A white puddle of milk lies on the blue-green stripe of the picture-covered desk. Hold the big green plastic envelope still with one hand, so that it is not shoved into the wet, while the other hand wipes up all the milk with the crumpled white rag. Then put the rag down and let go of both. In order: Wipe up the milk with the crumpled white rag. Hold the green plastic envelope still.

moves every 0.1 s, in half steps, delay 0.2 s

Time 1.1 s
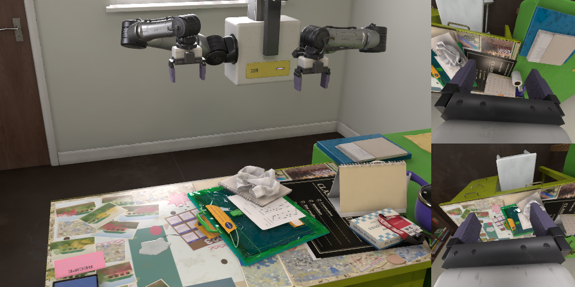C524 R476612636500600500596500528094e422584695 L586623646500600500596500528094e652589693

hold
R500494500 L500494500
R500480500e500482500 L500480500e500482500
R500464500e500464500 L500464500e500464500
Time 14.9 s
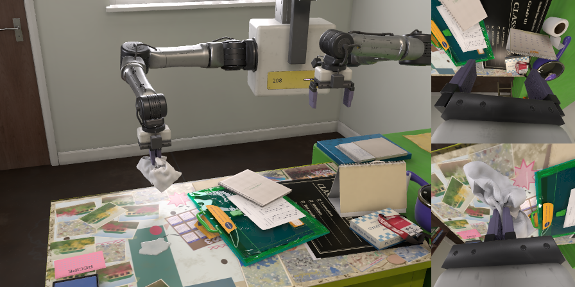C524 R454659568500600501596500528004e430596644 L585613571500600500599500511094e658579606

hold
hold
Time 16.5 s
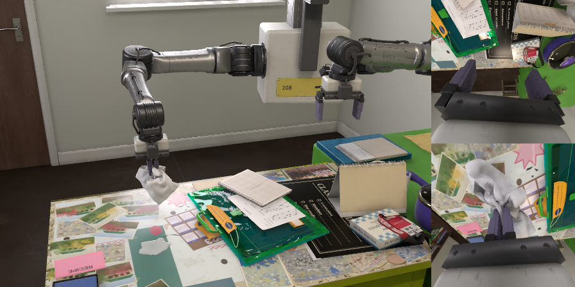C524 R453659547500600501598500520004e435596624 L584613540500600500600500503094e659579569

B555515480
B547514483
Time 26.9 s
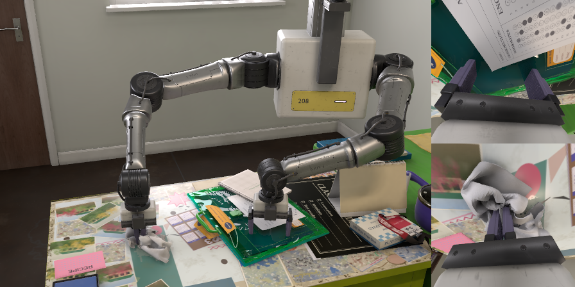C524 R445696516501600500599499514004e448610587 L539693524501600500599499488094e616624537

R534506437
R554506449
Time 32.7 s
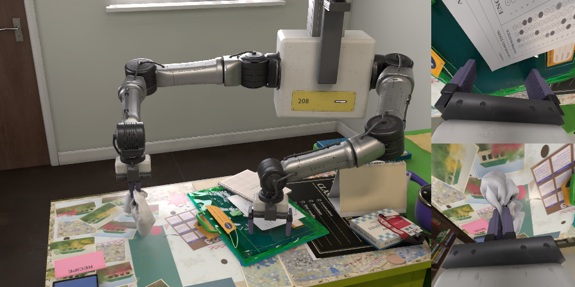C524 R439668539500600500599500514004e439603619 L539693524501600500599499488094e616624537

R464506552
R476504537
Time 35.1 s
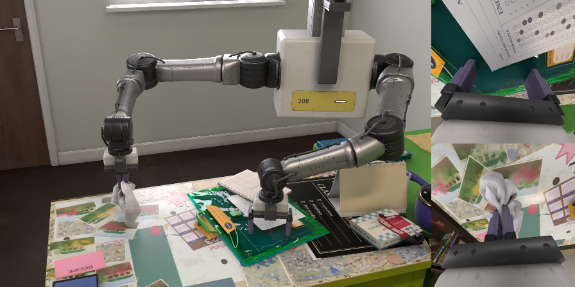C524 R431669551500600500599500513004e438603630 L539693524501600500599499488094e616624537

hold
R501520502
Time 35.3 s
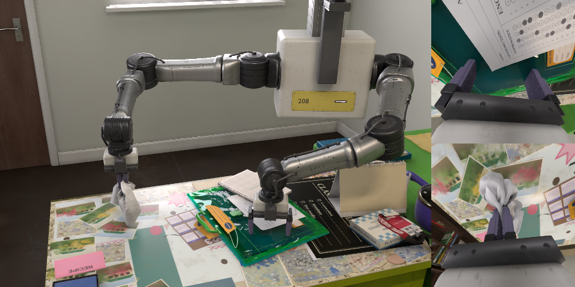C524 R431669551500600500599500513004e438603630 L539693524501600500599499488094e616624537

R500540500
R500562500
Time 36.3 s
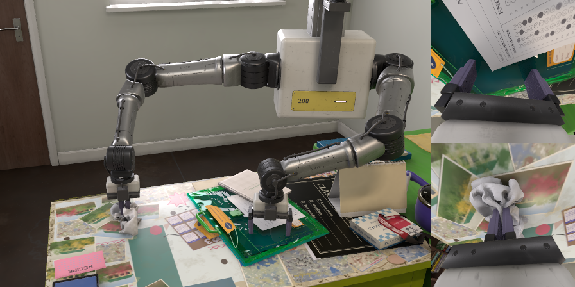C524 R431693550500600500599500514004e439606621 L539693524501600500599499488094e616624537

hold
R501500502
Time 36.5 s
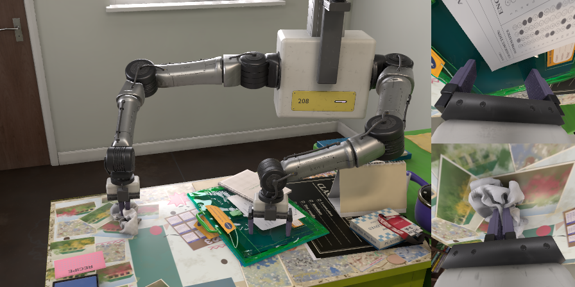C524 R430693550500600500599500514004e439606621 L539693524501600500599499488094e616624537

hold
R502500503
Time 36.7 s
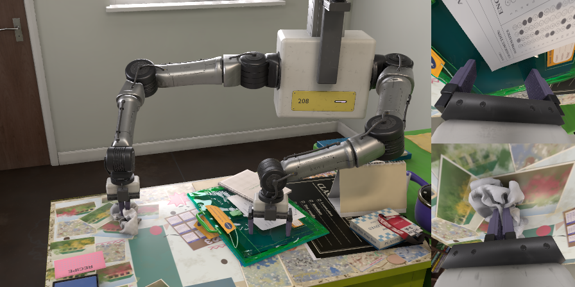C524 R430693550500600500599500514004e439606621 L539693524501600500599499488094e616624537

hold
R502502503
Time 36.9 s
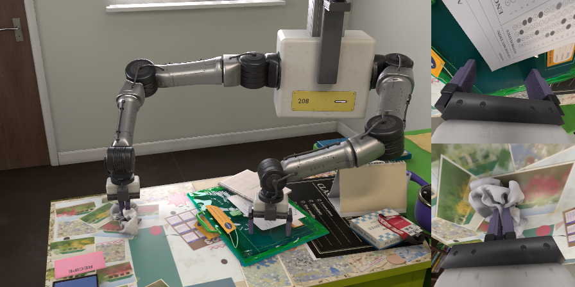C524 R431693550500600500599500514004e439606621 L539693524501600500599499488094e616624537

hold
hold
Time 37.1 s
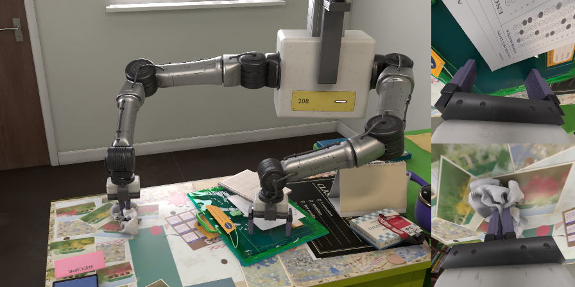C524 R431693550500600500599500514004e439606621 L539693524501600500599499488094e616624537

R501500502500500500540
R501500502500500500540
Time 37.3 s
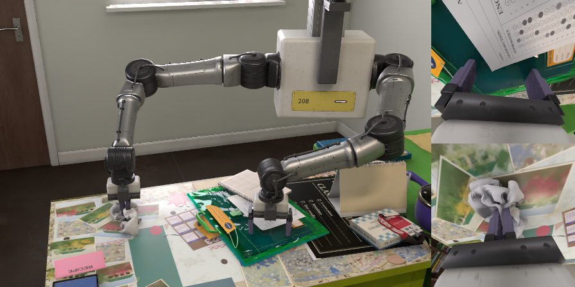C524 R431693550500600500599500514004e439606621 L539693524501600500599499488094e616624537

R501500502500500500540
R500502503502500499540
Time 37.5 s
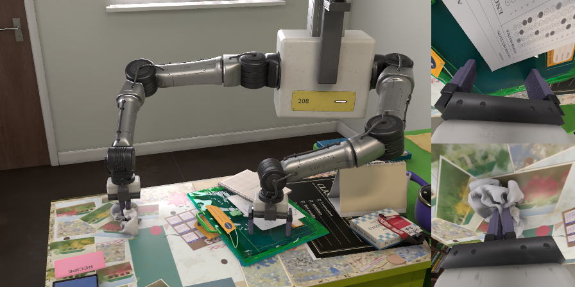C524 R431693550499600500599501514004e439606621 L539693524501600500599499488094e616624537

R500502503502500499540
R501500502500500500540
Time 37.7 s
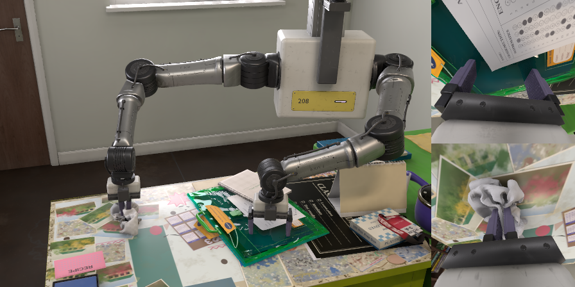C524 R431693550500600500599500514017e439606621 L539693524501600500599499488094e616624537

R501500502500500500540
R501500502500500500535
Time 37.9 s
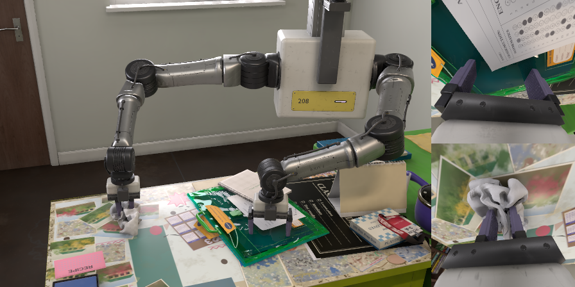C524 R431693550500600500599500514035e439606621 L539693524501600500599499488094e616624537

hold
hold
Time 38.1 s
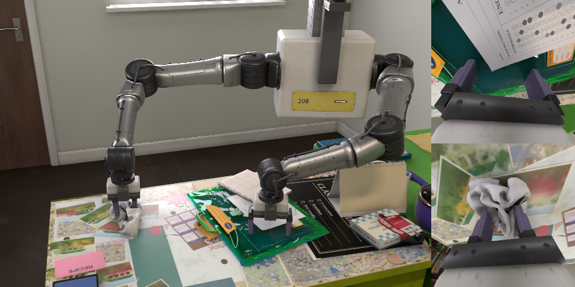C524 R431693550500600500599500514053e439606621 L539693524501600500599499488094e616624537

R500502503
hold
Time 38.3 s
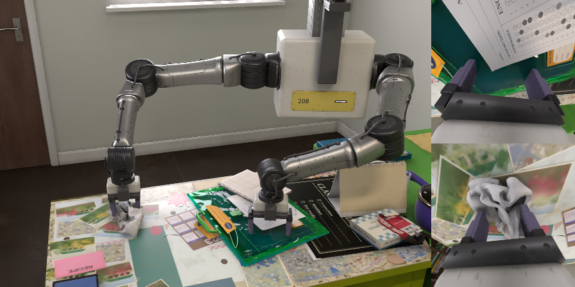C524 R431693550500600500599500514070e439606621 L539693524501600500599499488094e616624537

R501498502 L501510502
R501486502 L501498502
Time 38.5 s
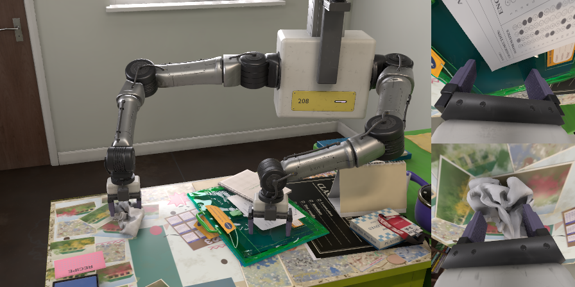C524 R431693550500600500599500514070e439606621 L539693524501600500599499488094e616624537

R501470502 L501480502
R500448500 L501452502500500503500
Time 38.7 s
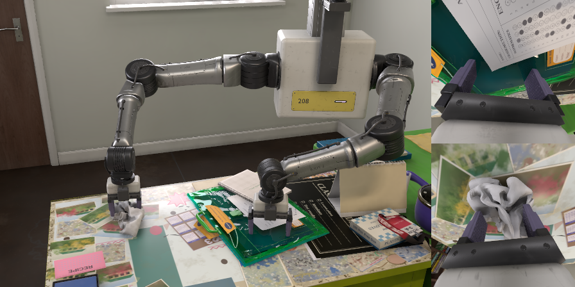C524 R431692550500600500599500514070e439606622 L539692524501600500599499488094e616624537

R499430498 L502430499
R502420499 L506420501
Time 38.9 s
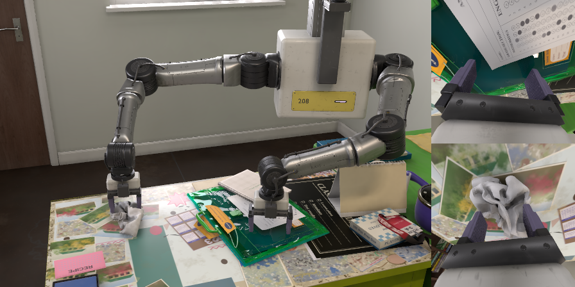C524 R431687551500600500599500514070e438605624 L539688525500600500599500488094e617621536

R505416503499502498500 L508416507e519446485
R514416512 L516416513
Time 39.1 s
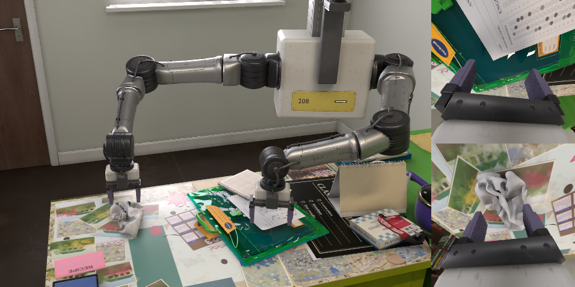C524 R431678550500600500599500514070e438603627 L539679525500600500599500488094e619617534

R524418517 L522416521
R532426523e503500536 L531426526e517476492
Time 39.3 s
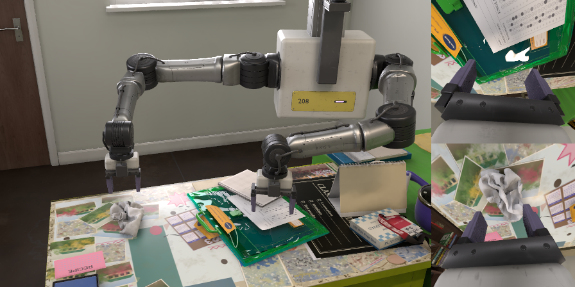C524 R432668551500600499599500513070e438602631 L541670526500600500599500488094e621611533

R536436525e502506534 L534438529e534460488
R534452524502500499500 L530456525
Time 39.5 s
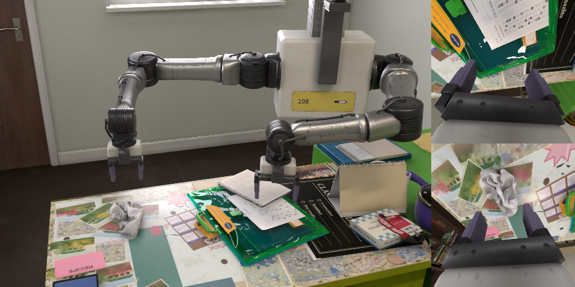C524 R435660554500600500599500513070e438602635 L544661529500600500599500488094e625607531

R525472518 L522472518
R510486510 L510486510
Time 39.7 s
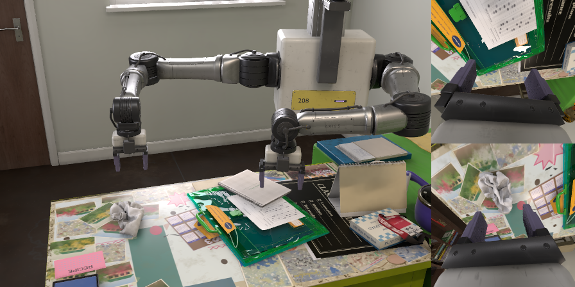C524 R439655556500600500599500513070e439602638 L547656532500600500599500488094e629602530

hold
R500500500
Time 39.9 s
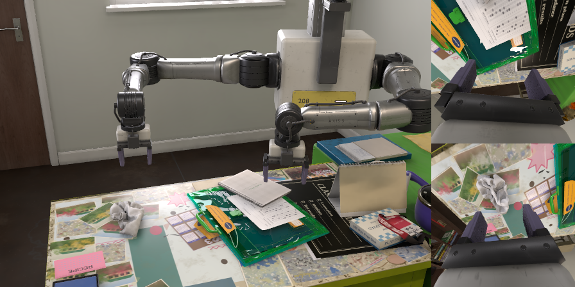C524 R440653558500600500599500513070e439602639 L549654533500600500599500488094e630601530

hold
hold
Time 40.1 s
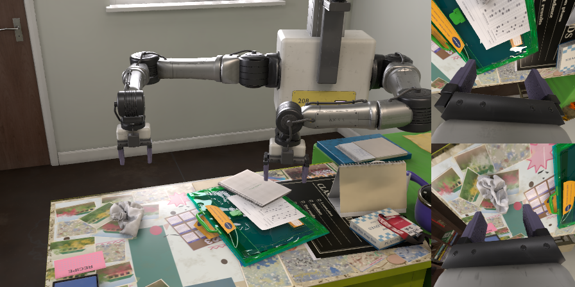C524 R440653558501600500599499513070e439602639 L549654533500600500599500488094e630601530

hold
R499500498
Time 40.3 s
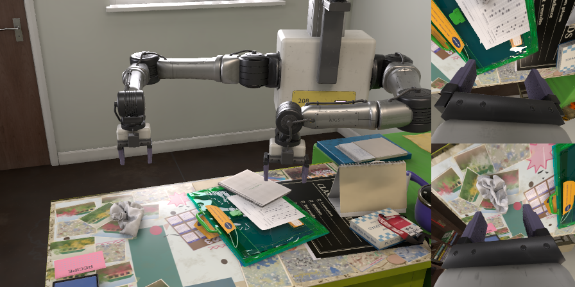C524 R441653558501600500599499513070e439602639 L549654533500600500599500488094e630601530

hold
hold
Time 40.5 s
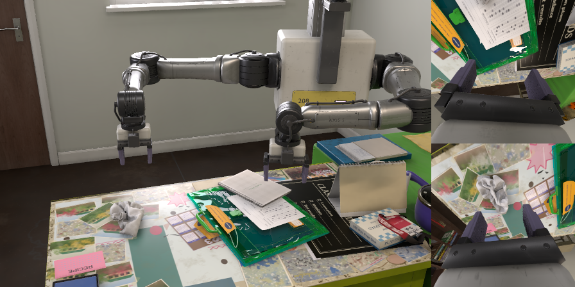C524 R440653558501600500599499513070e439602639 L549654533500600500599500488094e630601530

hold
hold
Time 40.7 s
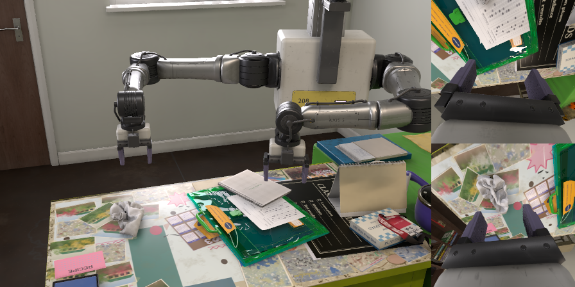C524 R440653558501600500599499513070e439602639 L549654533500600500599500488094e630601530

hold
hold
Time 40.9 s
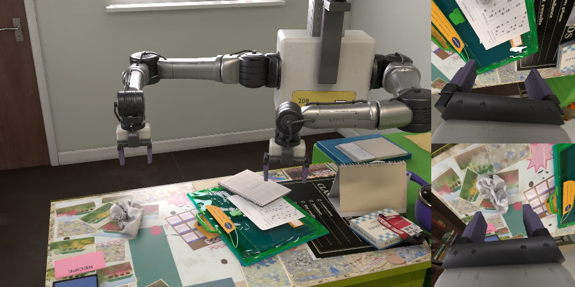C524 R440653558501600500599499513070e439602639 L549654533500600500599500488094e630601530

hold
hold
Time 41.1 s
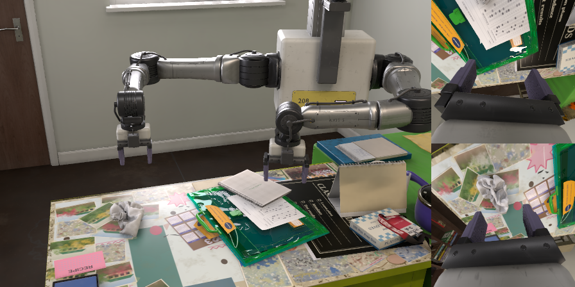C524 R440653558501600500599499513070e439602639 L549654533500600500599500488094e630601530

hold
hold
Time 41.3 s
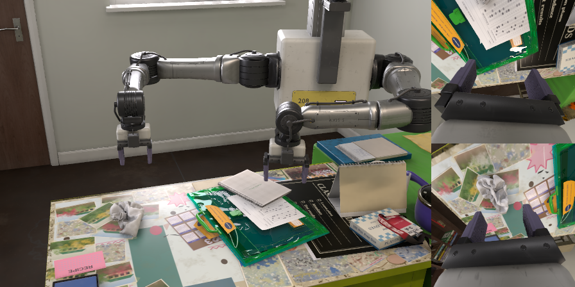C524 R440653558501600500599499513070e439602639 L549654533500600500599500488094e630601530

hold
hold
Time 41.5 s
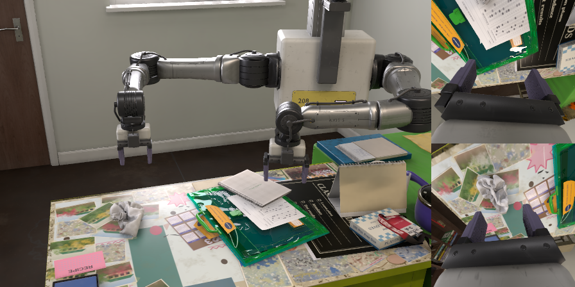C524 R440653558501600500599499513070e439602639 L549654533500600500599500488094e630601530

hold
hold
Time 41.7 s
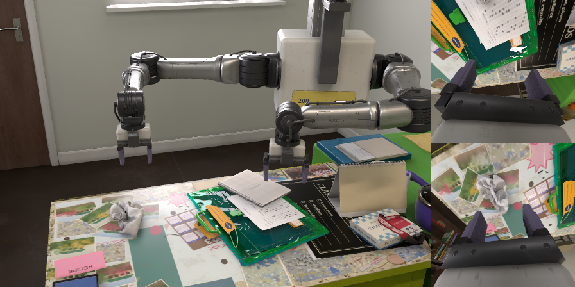C524 R440653558501600500599499513070e439602639 L549654533500600500599500488094e630601530

hold
hold
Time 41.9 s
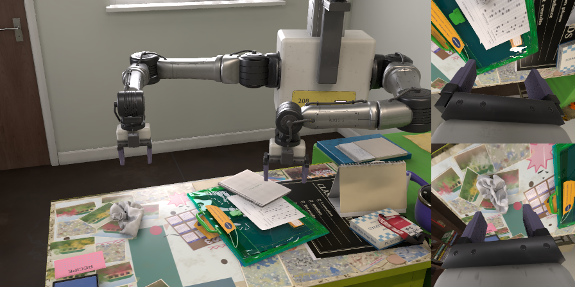C524 R440653558501600500599499513070e439602639 L549654533500600500599500488094e630601530

done
